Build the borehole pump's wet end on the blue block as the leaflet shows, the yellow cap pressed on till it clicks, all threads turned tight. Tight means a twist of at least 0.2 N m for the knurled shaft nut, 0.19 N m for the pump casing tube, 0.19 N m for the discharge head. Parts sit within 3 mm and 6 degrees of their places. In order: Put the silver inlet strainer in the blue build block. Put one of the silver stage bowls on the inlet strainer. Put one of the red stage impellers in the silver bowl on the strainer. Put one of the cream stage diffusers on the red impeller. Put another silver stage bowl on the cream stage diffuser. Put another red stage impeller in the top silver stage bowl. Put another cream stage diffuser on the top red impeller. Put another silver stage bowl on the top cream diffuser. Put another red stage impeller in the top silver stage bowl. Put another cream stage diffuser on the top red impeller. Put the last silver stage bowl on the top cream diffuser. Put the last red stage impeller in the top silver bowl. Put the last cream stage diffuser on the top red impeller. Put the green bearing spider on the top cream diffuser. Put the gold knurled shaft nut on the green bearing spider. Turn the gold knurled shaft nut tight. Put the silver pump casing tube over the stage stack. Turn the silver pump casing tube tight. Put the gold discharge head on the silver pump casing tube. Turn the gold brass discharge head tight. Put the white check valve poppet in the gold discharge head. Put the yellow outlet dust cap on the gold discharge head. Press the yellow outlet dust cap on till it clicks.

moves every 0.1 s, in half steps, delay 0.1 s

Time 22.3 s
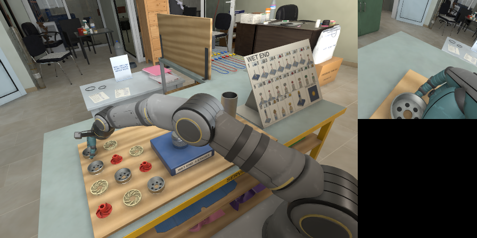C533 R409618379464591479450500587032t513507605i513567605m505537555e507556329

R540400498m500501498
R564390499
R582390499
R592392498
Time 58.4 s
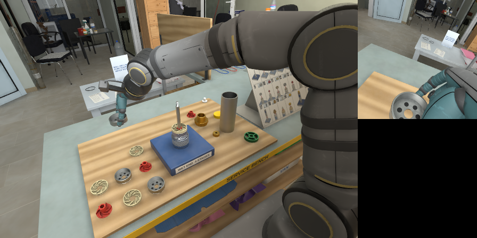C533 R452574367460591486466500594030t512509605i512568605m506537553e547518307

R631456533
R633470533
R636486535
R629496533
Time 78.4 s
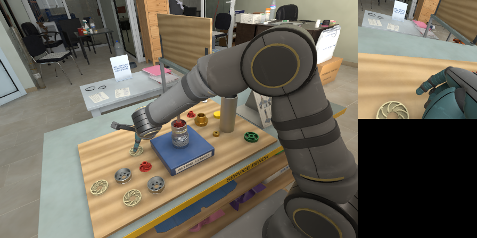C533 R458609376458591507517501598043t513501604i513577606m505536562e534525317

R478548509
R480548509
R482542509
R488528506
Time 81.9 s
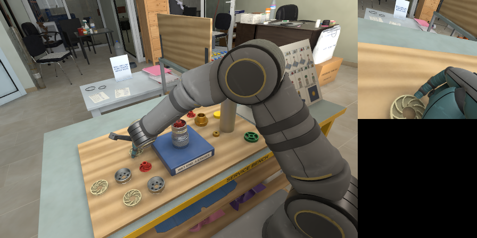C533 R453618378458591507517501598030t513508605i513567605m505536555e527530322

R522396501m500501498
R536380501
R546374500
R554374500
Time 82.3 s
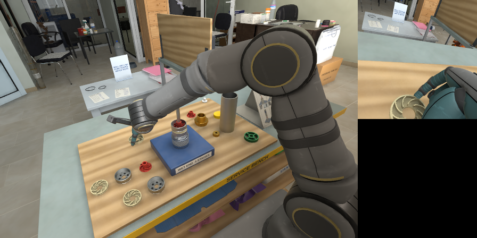C533 R457602378458590507518500598031t513508605i513567605m505537553e534525318

R558376498500502498500
R564380497
R572386497
R584396499
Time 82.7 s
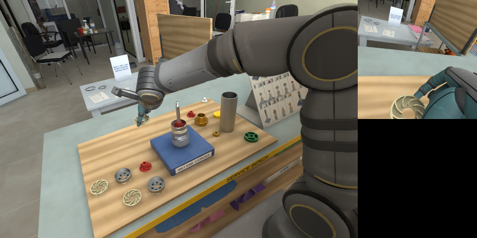C533 R466582377459591508518500598031t513508605i513567605m505537553e545519308

R598408498
R610430498
R616452497
R602474498500502500500
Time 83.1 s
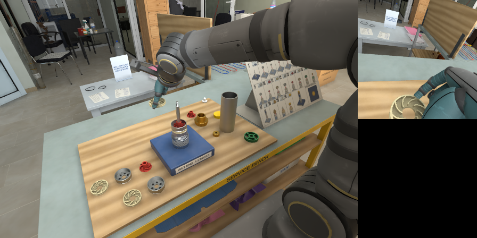C533 R482568377459591508518500598031t513508605i513567605m505537553e555517297

R580488499
R550496500
hold
hold
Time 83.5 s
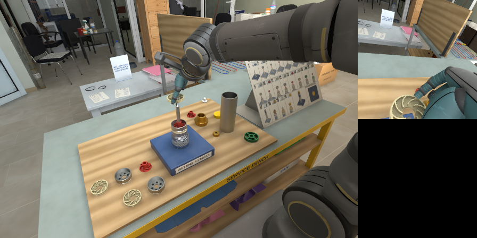C533 R494566376458591508519500598031t513508605i513567605m505537553e562518288

hold
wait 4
R498502504
hold
hold
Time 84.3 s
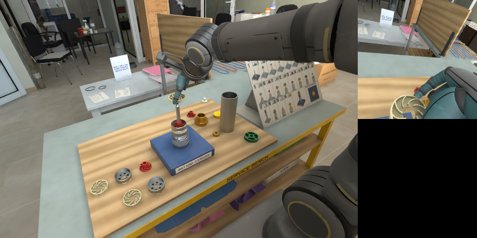C533 R495566376459591508519500598031t513508605i513567605m505537553e562518287

hold
hold
R502502500
R502506498
R502516498
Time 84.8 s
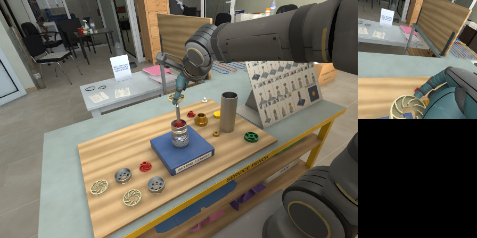C533 R495566377459591508519500598031t513508605i513567605m505537553e562518287

R502528500
R502548502
R500566502
R500576502
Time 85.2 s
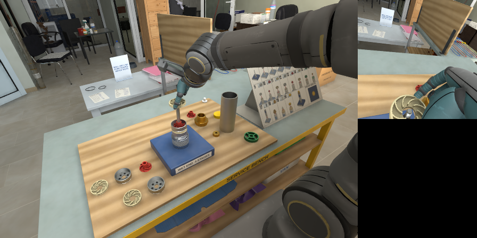C533 R495571376459591508519500598031t513508605i513567605m505537553e562518287

R500576500
R500564500
R500548500
R500528502
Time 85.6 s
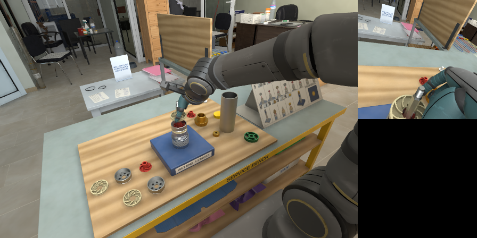C533 R495583376459591508519500598031t513508605i513567605m505537553e560517289

hold
hold
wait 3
R502502502
R502504502
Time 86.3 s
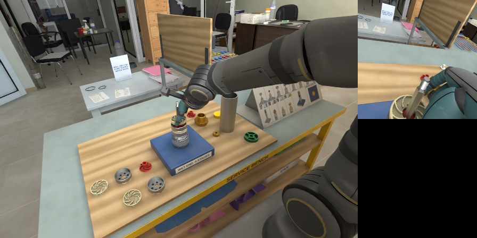C533 R495585376459591508519500598031t513508605i513567605m505537553e559517290

R502506502
R500508502
R500510502t502509500
R500510502
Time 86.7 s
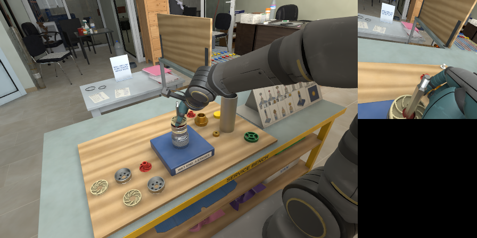C533 R495586376459591508519500598031t513508605i513567605m505537553e559517290

R500510502
R500508502
R500506502
Rt500510499
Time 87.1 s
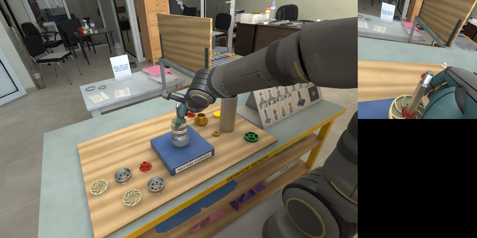C533 R495588376459591508519500598031t514508605i513566605m505537553e558517291

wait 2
Rt499505500i500495500
R500498502t500500501i500499500
Rt500499500i500501500
R500496502t500498500i500502500
R500492500t500498500i500502500
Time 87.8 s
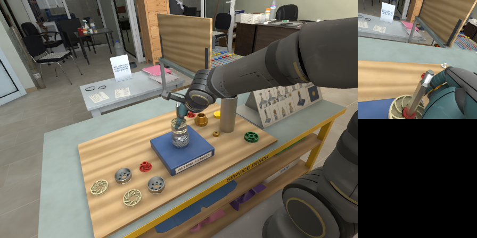C533 R495588376459591508519500598033t514507605i513568606m505537553e558517291

R502482500t500497500i500503500
R502466500t500493500i500509500m500499504
R502444502t499496500m500499506
R500412502m500499506
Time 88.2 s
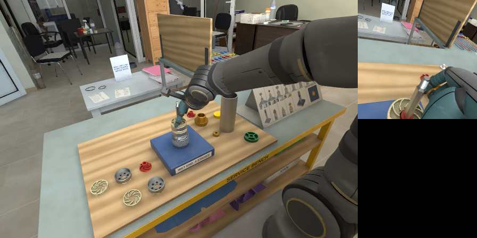C533 R495585376459591508519500598040t514502605i513574606m505537555e559517290

R496388500500498500500m500500505
R477384487500494500500m500500504
R457404472498490500500
R430454455498484500500
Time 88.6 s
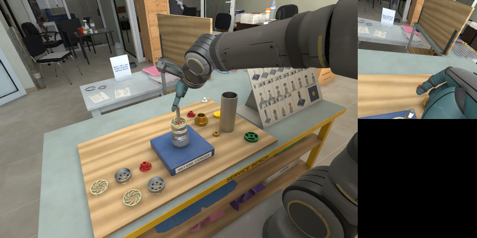C533 R493568375459591508518500598043t513501605i513578606m505536561e562518287

R412508444500478500500
R405556440500476500500
R408584442500476500500
R414598445500478502500
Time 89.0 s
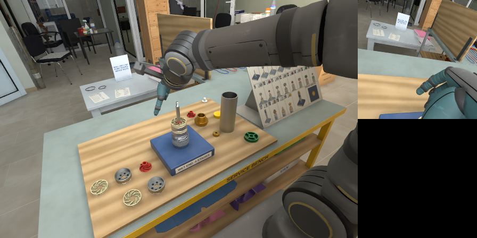C533 R479569366458591503507500600043t513501605i513578606m505536562e560517289

R420608447500480502500
R424612449498480502500
R426616451498480500500m500500501
R428616453498480500500
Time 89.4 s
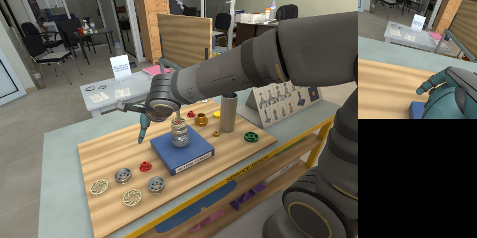C533 R466586358458591498496500600043t513501605i513578606m505536562e554517295

R430612455500480500500
R442594462500482502500
R457570472500486502500
R475542483
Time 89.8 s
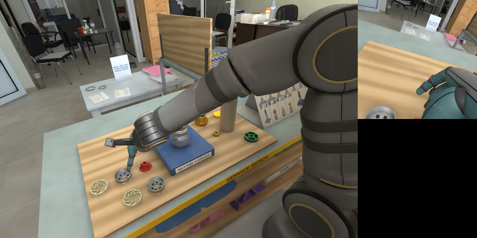C533 R456604351459591494485500599043t513501605i513578606m505536563e545519307

hold
R496506498
hold
hold
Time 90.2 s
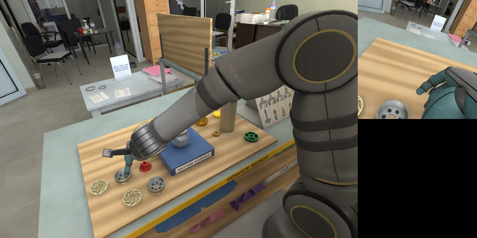C533 R453608349459591493483500599043t513501605i513578606m505536563e541520310

hold
R496512502
R488526502
R482540503
R478548503
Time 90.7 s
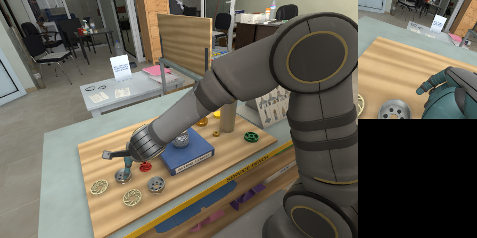C533 R452610349459591493483500598043t513501605i513578606m505536563e540521311

R478548503
R480542501
R486528503
hold
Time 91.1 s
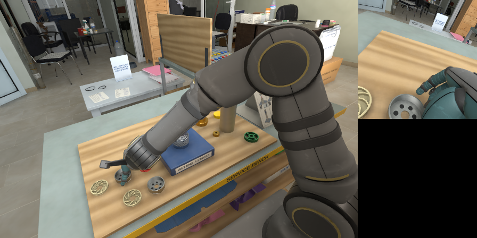C533 R448617349459591493483500599043t513501605i513578606m505536563e534524316

hold
hold
R502500500
hold
hold
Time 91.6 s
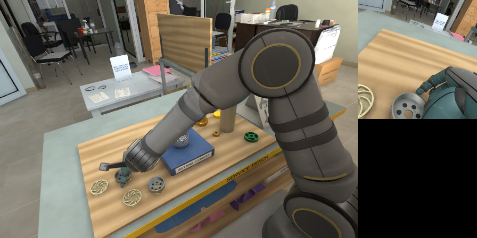C533 R448619349459591493483500599043t513501605i513578606m505536563e532525317

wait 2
Ri500499500
Rt500506500i500493500
Rt500510500i500489500
Ri500490500
Rt500508500i500497500
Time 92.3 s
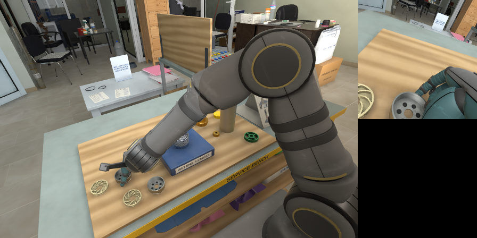C533 R448619349459591493483500599033t513507605i513570606m505536563e532525317

Rt500497500
Rt500501500i500495500m500500498
Rt500505500i501490499m500500497
hold
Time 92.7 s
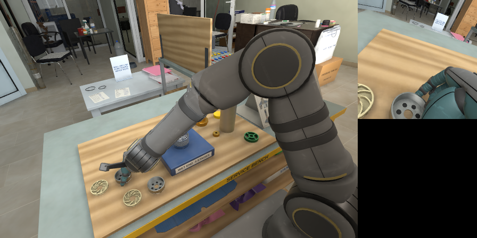C533 R448619349459591493483500599033t513507605i512568606m505536562e532525317

Rt500510499i501491499m500500497
Rm500500497
hold
Rt501510499m500500497
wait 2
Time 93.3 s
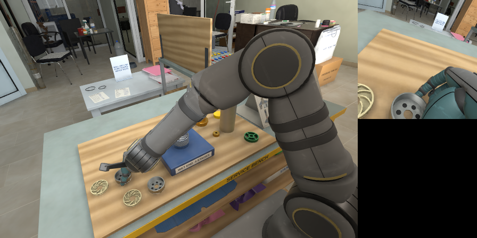C533 R448619349459591493483500599031t513508605i513567605m505536556e532525317

Rm500500498
hold
hold
Rt500509500m500501498
R502498502
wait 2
R502478500
R504456502
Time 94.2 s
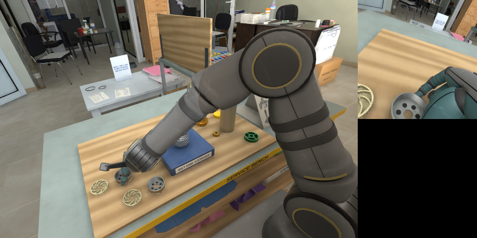C533 R448618349459591493483500599032t513508605i513567605m505537553e533525317

R510424508
R523400515
R535386523
R547382528
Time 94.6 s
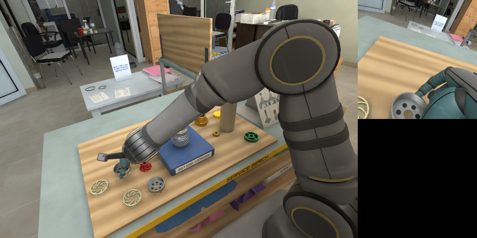C533 R449609350459591493483500599032t513508605i513567605m505537553e538522313

R555382532
R559384536500498500500
R562386538
R566390539
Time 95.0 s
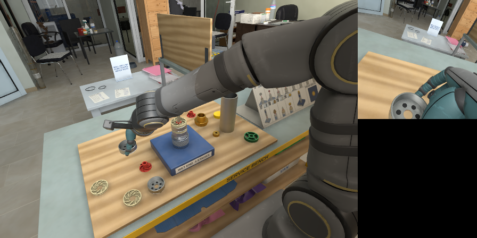C533 R458590355458591493483500599032t513508605i513567605m505537553e549518302

R574398543
R584410549498498500500
R594426556
R603442560
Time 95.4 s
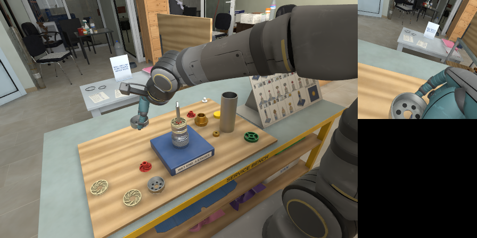C533 R469573362458591493483500598032t513508605i513567605m505537553e556517293

R607460564500498500500
R605476564
R590490554
R568498541
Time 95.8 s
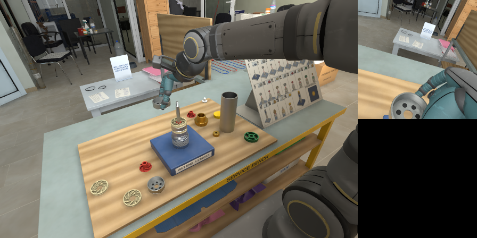C533 R486566371458590492482500598032t513508605i513567605m505537553e561517289

R541502526500498498500
hold
hold
R502500502
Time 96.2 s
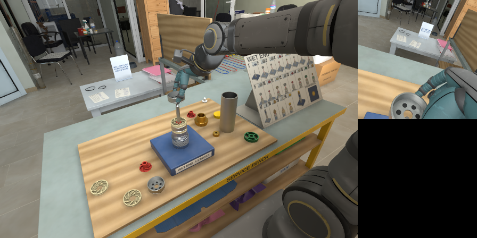C533 R494565377459591492481500598032t513508605i513567605m505537553e563517289

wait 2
R500502502
R500506502
R500514500
R500524500
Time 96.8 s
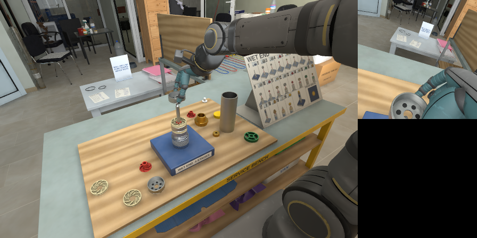C533 R495566377459591492481500598032t513508605i513567605m505537553e563517289

R500532500t501509499
R500536502
R500540502
R500546502
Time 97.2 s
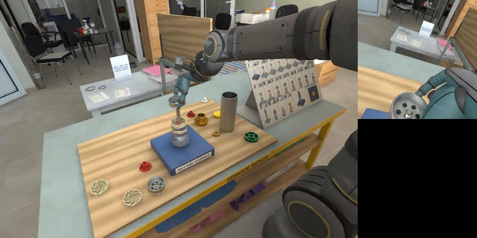C533 R494570376459591491481500598032t513508605i513567605m505537553e563517290

R500558502
R502568502
R502564502
R502552500
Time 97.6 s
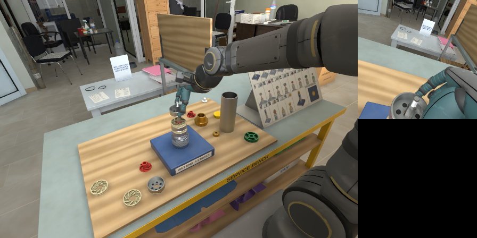C533 R494579377459591492481500598032t513508604i513567605m505537553e562517291

R500530500
hold
hold
hold
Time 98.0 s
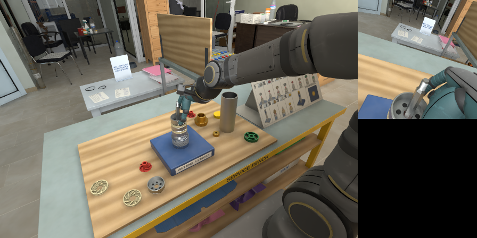C533 R494585377459591492481500598032t513508604i513567605m505537553e561517293

hold
Rt500505500i500495500
R500498502t501500500i500499500
Rt500499500i500501500
R500494502t500498500i500502500
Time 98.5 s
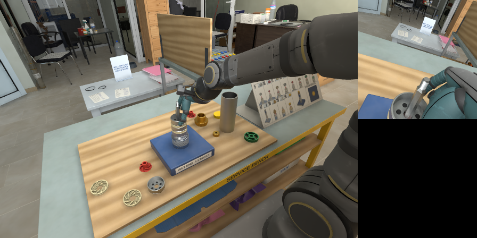C533 R494585377459591492481500598032t513507604i513568606m505537553e561517293

R502488502t500498500i500502500
R502474502t500497500i500503500
R500452502t499494500i500508500m500499504
R500428502t499496500m500499506
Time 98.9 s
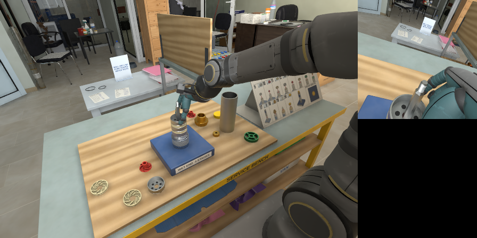C533 R495584377459591491481500598036t513505604i513570606m505537553e561517293

R500400502m500499507
R500384500m500500505
R500388500m500500504
R500408500
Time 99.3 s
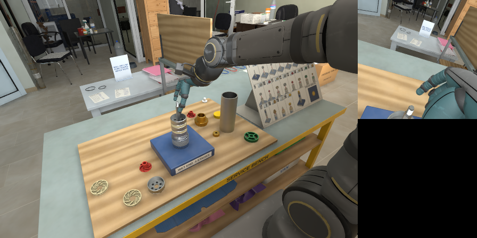C533 R494570377459591492481500598043t513501604i513577606m505536560e562517290

R500442502
hold
hold
hold
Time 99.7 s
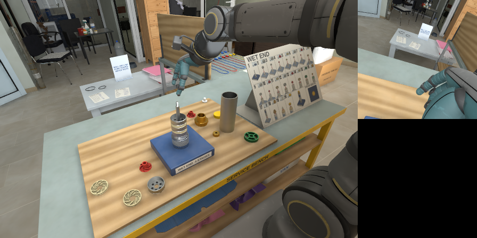C533 R494558377459591492481500598043t512501604i513577606m505536562e563517289

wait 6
R498502500
R488504494498502498500e504500506
R473510481494506496500e504500510
R453516466492510494500e503498514
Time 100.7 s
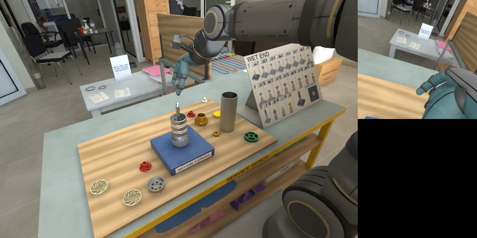C533 R494558376459591491481501598043t512501604i513577606m505536562e563517289

R436518453492514494500e499498516
R424516441494516494500e497498520
R417512435500518496500e495498520
R417504435504520500500e493498518
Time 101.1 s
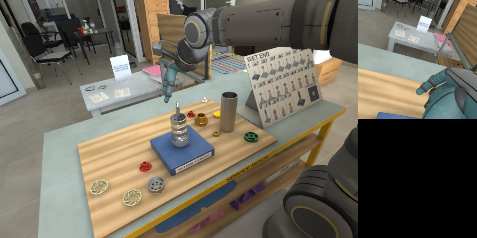C533 R485561370461592490487506599043t512501604i513577606m505536562e563517292

R423498439508518506500e491498516
R438492450510516508500e492498512
R457492466508510508500
R475494481504506506500
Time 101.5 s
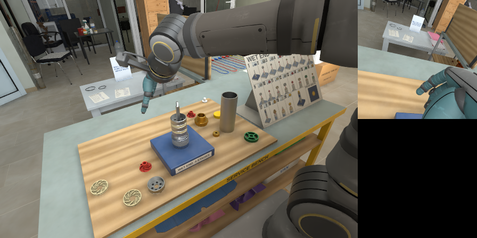C533 R473561360460592497497502600043t512501604i513577606m505536562e562517294

hold
hold
hold
hold
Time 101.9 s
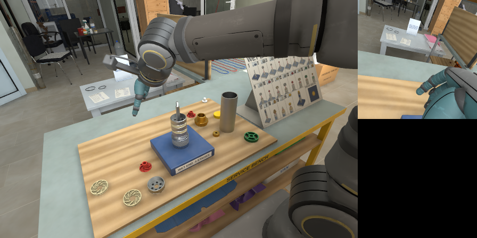C533 R469561357458591500500500600043t512501604i513577606m505536562e561517295

R502522502t500502500i500499500
R502548502t500508500i500494500
R502586502t500512500i500489500
R502612502t500511500i500490500
R502630502t500510500i500490500
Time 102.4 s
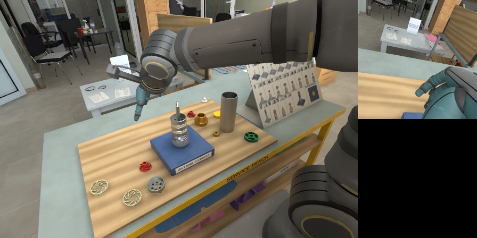C533 R469567357458591500500500600034t512507604i513572606m505536562e561517295

R502638502t500499500i500499500
R502640500t501504500i501494499m500500499
R502636500t500501500i500496500m500501501
R502616498t500504500i500496500
